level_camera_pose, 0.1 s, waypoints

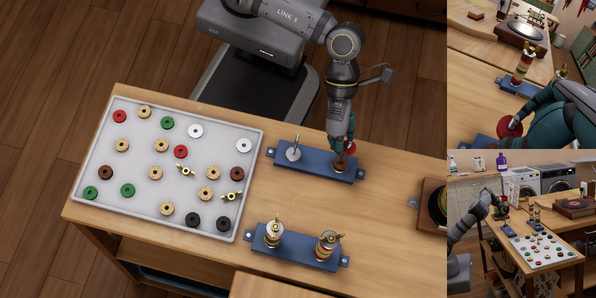R 227 980 438, 32 93 -17, -47 0 -88, 16, tips 12 19 105, 12 58 105, 5 36 58. Base. Camera 1107, -2 92 40, 100 2 0
R557745360532593483453500412016t500500500i500500500m500500500 B500500500

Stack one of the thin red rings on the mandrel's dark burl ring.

R557760360532593483452500412001t500503500i500496499m500500502
